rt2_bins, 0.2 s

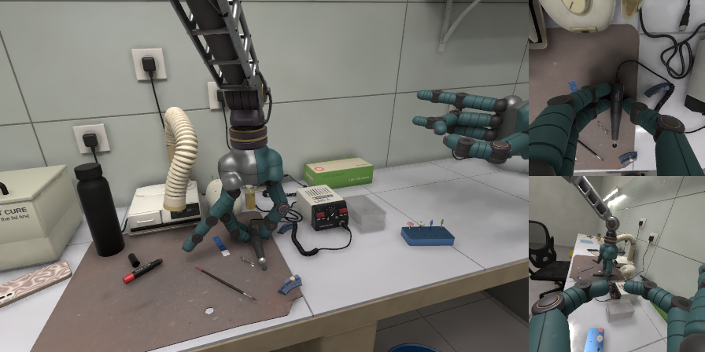R 749 -320 1024, 35 93 -7, 92 -33 21, 27, tips 0 -29 208, 37 164 207, 0 26 210, -37 164 207. L 859 98 792, 3 -1 -100, -3 -100 1, 25, tips 0 26 233, 37 -25 235, 0 -27 235, -37 -164 206. Camera 245 223 1198, 90 -23 -38, -26 -96 -4

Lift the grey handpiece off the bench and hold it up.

0 128 128 128 128 128 128 222 128 128 128 128 128 128 128 128 128 128 128 128 128 128 128 128 128 128 244 128 127 126 128 132 127 128 132 127 128 129 129
